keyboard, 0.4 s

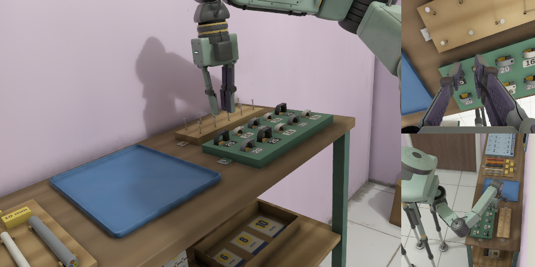R 22 183 689, 0 100 -1, 91 0 42, 21. Base. Camera 268, -4 33 94, 99 13 0

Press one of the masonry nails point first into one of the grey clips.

> a20 f1 w8 q45
